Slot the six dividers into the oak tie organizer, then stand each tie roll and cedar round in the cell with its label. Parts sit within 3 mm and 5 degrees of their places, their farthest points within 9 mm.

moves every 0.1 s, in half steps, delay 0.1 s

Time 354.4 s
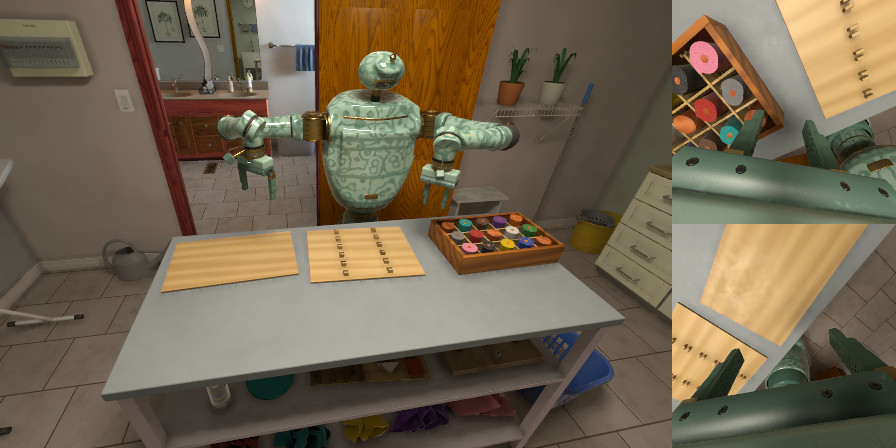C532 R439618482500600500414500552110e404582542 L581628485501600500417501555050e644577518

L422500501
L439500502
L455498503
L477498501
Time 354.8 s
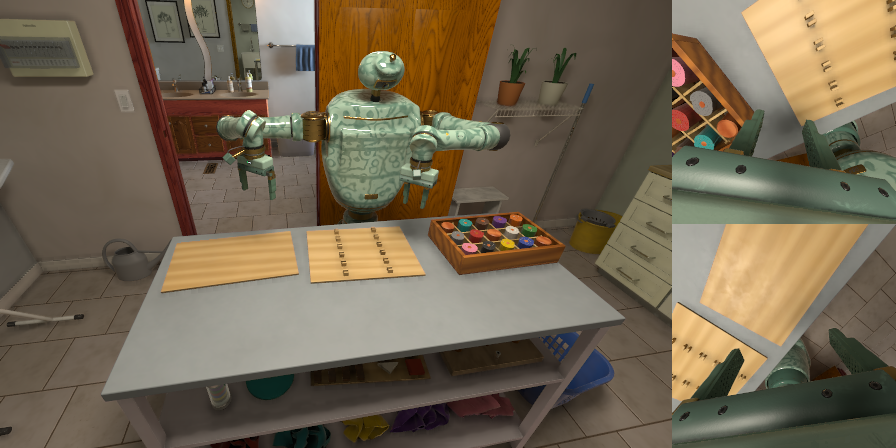C532 R439618482500600500414500552110e404582542 L567628485501600500417501555050e634575512

hold
L499500502
hold
hold
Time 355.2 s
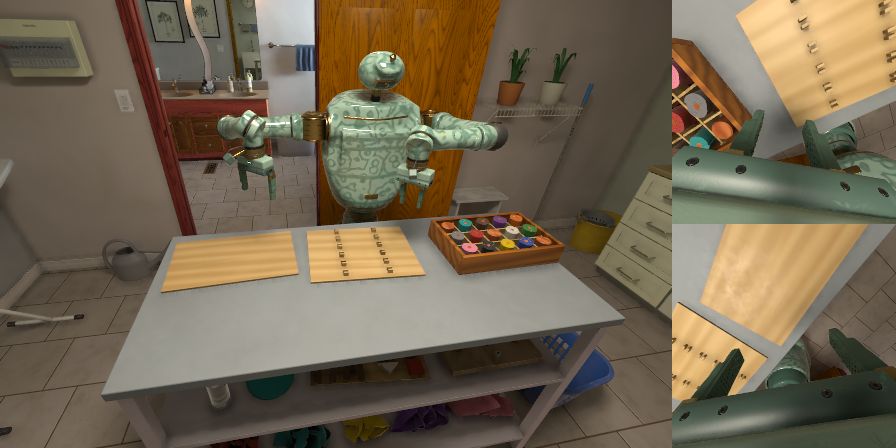C532 R439618482500600500414500552110e404582543 L566628485500600500417500555050e633575512

hold
hold
hold
hold
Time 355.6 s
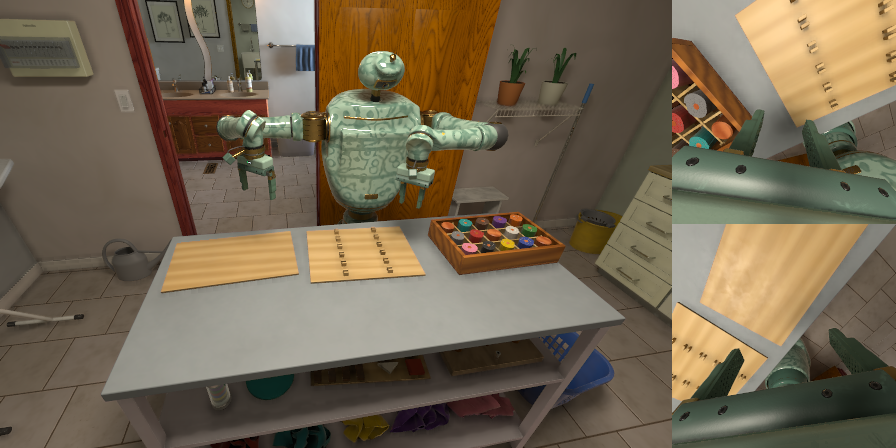C532 R439618482500600500414500552110e404582543 L566628485500600500417500555050e633575512

hold
hold
hold
hold
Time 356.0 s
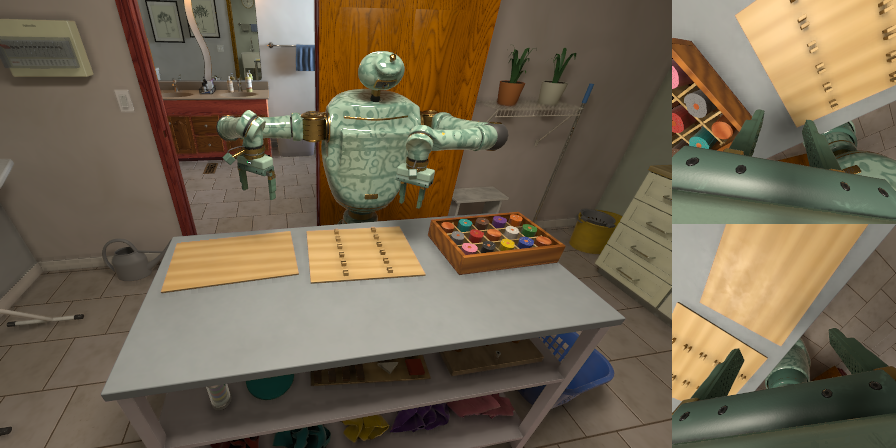C532 R439618482500600500414500552110e404582543 L566628485500600500417500555050e633575512

done
